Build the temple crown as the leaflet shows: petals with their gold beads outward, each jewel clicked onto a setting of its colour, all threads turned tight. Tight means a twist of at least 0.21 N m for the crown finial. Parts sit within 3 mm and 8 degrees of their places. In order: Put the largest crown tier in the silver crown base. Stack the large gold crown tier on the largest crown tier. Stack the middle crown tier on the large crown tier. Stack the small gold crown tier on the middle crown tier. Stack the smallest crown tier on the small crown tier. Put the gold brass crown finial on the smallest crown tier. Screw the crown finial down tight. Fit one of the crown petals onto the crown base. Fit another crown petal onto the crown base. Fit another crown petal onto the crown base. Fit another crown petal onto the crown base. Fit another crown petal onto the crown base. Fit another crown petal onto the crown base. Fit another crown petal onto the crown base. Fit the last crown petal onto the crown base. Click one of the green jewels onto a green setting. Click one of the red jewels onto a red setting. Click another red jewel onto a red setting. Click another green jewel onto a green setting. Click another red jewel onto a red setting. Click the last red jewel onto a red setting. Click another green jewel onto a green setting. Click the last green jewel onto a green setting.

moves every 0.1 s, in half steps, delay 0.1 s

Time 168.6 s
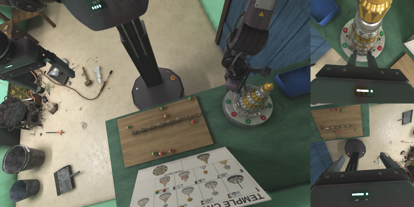C569 R411583298500600500403500476110e344511333 L561667312534591478445500416030e570567385

hold
hold
hold
L498500501504500496500e495496473
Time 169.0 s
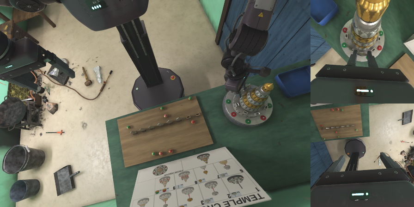C569 R411583298500600500403500476110e344511333 L561667312534591478445500416030e570567385

L498502501510500493500
L498504501510500493500
L499508503508500494500
L499512503
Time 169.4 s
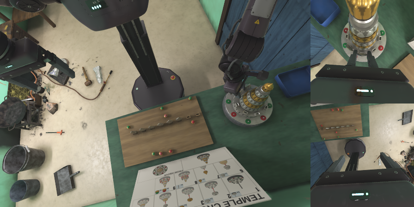C569 R411584298500600500403500476110e344511333 L561668312538591484445508417030e569567378

L497514504
L498516505
L500522504
hold
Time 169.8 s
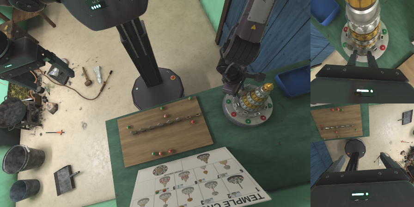C569 R410583299500600500403500476110e344511333 L561672312539591484446509417030e569568376

hold
L498500501500500500500
hold
L498500501500500500510
L498500501500500500506
hold
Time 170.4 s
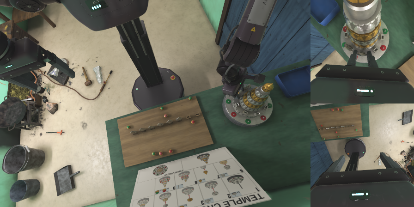C569 R410583298500600500403500476110e344511333 L561672312539591485446509417030e569568376

hold
L498496501
L492476506
L483456511
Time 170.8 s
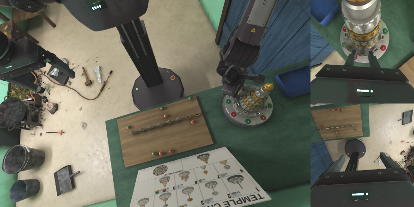C569 R411583298500600500403500476110e344511334 L561672312539591485446509417036e569568376

L464446509498506501500
L444446504498512501500
L419462490498520501500
L400480475498526501500e482494437
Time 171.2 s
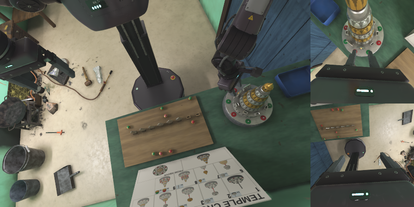C569 R411583299500600500403500476110e344511334 L551661313537591481440508420036e569566376

L391496466498530501500e475500423
L390504459499534503500
L392512460497538504500
L399516459497538504500
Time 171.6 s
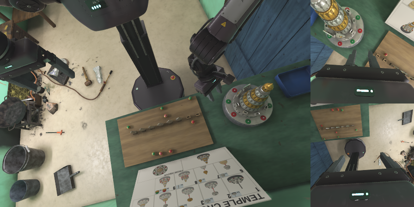C569 R410584298500600500403500476110e344511333 L528661305530591472423506437036e563567360

L401522458498536505500
L400528457498536505500e459516440
L402540458497534504500
L410548460497528504500
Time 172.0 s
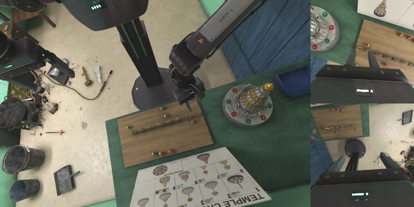C569 R410583298500600500403500476110e344511334 L506666295518591464408503461036e553571347

L435554473497522504500
L463552485499516503500
L487540496499508503500
L500522500
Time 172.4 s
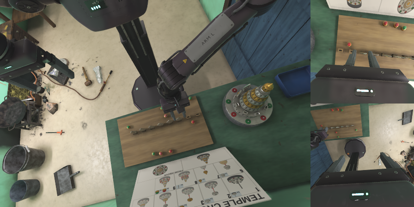C569 R410584298500600500403500476110e344511334 L493678289511592461403501475036e547577342

L504510503
hold
hold
hold
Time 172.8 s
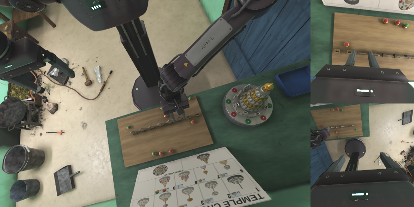C569 R410583298500600500403500476110e344511334 L494680289510591461403500475036e547578342

hold
hold
L502498504
hold
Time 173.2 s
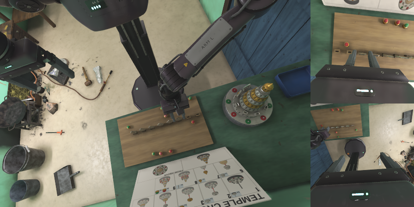C569 R410583298500600500403500476110e344511334 L494680289510591461403500475036e548578343

L502500504
hold
hold
L501514502
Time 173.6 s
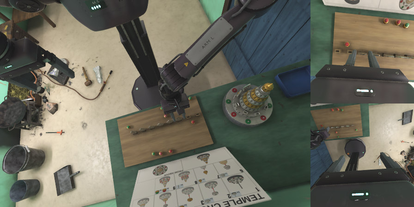C569 R410583298500600500403500476110e344511334 L494680289510591461403500475036e548578343

L500528500
L499530503
L499522503
L501512502
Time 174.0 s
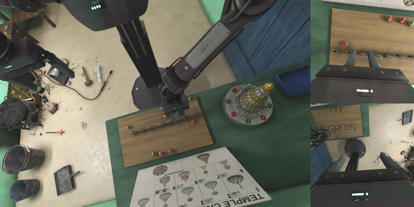C569 R410584298500600500403500476110e344511334 L494686289510591461403500475036e546581342

hold
L499500503500502500500
L499498503500502500464
hold
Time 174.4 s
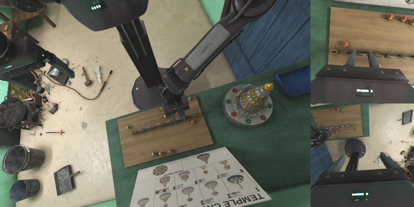C569 R410583298500600500403500476110e344511334 L494687289510591461403500476036e546581342

hold
hold
hold
hold
L501496502
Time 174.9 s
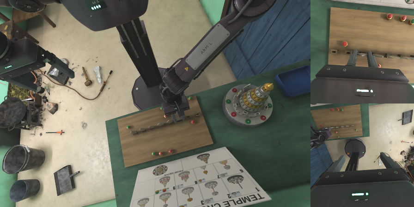C569 R410583298500600500403500476110e344511334 L494687289510591461403500476030e546581342

L501484502
L501468502500498500500
L504458503500492500500e503482496
L508456503500484500500e499482494
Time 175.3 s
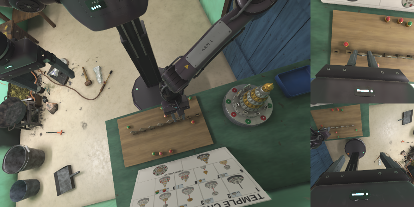C569 R410584298500600500403500476110e344511334 L494681289511591461404500473030e548579343

L521450501500474500500
L534446501500466500500
L541448502499462498500
L543454501499462498500
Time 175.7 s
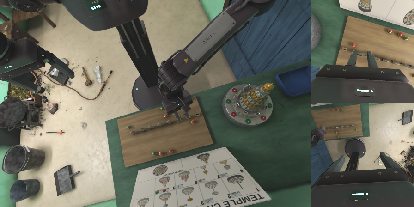C569 R410583298500600500403500476110e344511334 L500670289519591464413500451030e549575343

L543460501500462500500
L541464502502462499500e495476489
L539468502502462499500e488458481
L538470501500462500500e488448481
